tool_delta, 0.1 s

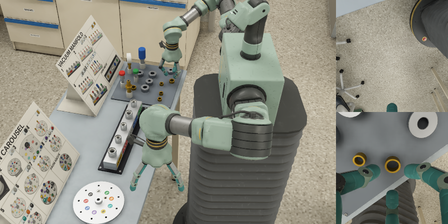R 29 1274 1649, 0 100 0, 100 0 8, 36, tips 0 -26 147, 23 13 147, -22 13 146. L -24 1028 820, 0 100 0, 0 0 100, 142, tips 0 82 147, 71 -41 147, -71 -41 147. Base. Camera 2190, 1 68 73, 100 -1 0

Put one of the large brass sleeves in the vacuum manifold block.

R500501511500500503501t500500500i500500500m500500500 L500500500 B500500500
